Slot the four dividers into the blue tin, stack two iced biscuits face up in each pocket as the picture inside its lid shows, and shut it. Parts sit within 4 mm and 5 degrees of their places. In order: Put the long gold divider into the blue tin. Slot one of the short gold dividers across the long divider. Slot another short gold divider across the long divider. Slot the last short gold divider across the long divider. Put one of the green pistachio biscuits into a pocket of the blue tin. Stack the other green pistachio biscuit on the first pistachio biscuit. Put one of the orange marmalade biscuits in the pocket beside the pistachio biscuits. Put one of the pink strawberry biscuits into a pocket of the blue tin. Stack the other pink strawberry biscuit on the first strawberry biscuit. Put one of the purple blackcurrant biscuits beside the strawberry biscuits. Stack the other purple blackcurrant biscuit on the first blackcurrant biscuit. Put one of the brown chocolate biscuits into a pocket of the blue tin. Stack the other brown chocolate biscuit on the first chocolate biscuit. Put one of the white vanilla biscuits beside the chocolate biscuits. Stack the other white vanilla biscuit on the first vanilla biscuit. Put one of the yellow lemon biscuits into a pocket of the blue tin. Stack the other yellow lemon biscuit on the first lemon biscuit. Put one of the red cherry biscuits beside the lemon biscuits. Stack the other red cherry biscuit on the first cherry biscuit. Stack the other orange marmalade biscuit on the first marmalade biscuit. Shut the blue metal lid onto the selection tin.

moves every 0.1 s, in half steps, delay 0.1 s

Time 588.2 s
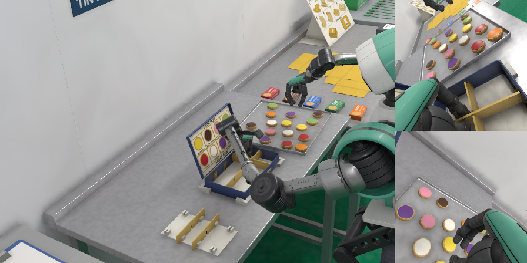C530 R581737703500600500421500562017t515531625i524563625m506562625r490540566l478539559e686693687 L528764651503600501459502409003t514465624i523449626m506445626r490457556l478458551e539727551

Lt501503500i501489500r500501504l500501504
Lt501500500r500503504l500501503
L500496500t501498500i501498499r500502506l500501505
L501478497l501501504
L499458492500498500500l501500504e486482491
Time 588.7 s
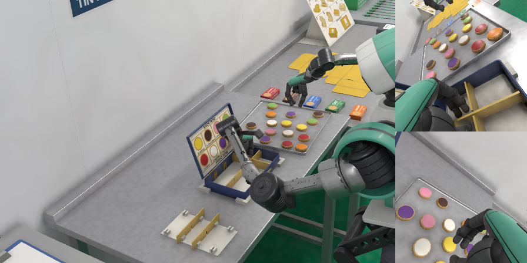C530 R581737703500600500421500562017t515531625i524563625m506562625r490540566l478539559e686693687 L528763651503600501459502409016t515469624i523438626m506438626r490460562l478461555e539727551

L486458465500486500500i500501500r500500502
L473470436500474500500
L466486414502466499500
L464490409503462501500
L463496407503460501500
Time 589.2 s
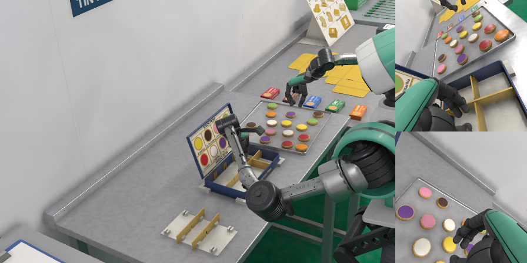C530 R581737703500600500421500562017t515531625i524563625m506562625r490540566l478539559e686693687 L523755640502600502474503404014t515468624i523439626m506438626r490460566l479461559e534726538

L462494408500462500500
L462494408500462500500
L463494407500462500500
L463496407503462501500
L462496408503462501500
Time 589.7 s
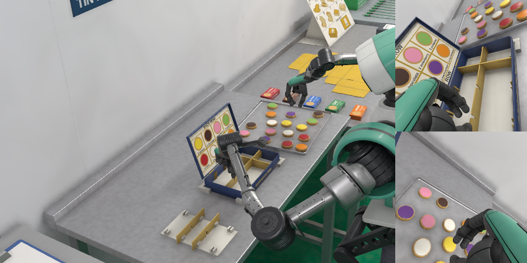C530 R581737703500600500421500562017t515531625i524563625m506562625r490540566l478539559e686693687 L513754615500600504509504401014t515468624i523439626m506438626r490460566l479461559e536727511

L462496408500462500500
L462494408500462500500
L464494409500462500500
L463496407503460501500
L462496408503460501500e531432426
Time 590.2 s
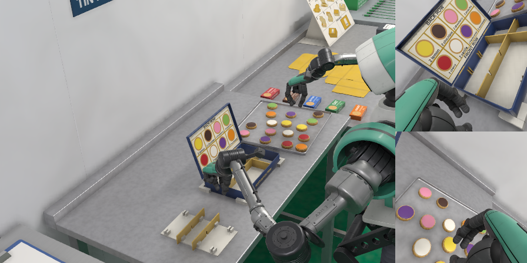C530 R581737703500600500421500562017t515531625i524563625m506562625r490540566l478539559e686693687 L503752591497600506543506410014t515468624i523439626m506438626r490460566l479461559e542719488

L462496408500462500500e529420433
L462494408500462500500
L462494410501462502500
L463496411501462502500
L465498417502464499500
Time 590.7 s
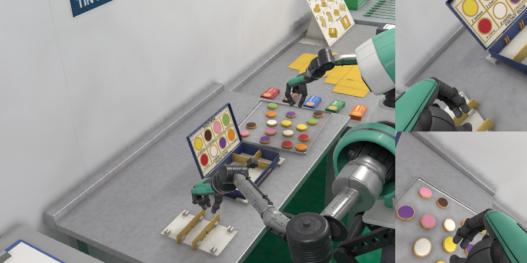C530 R581737702500600500421500562017t515531625i524563625m506562625r490540566l478539559e686693687 L494751569494600506569508428014t515468624i523439626m506438626r490460566l479461559e551698471

L474510435502472499500
L484522459500484500500
L493520481500492500500
hold
hold
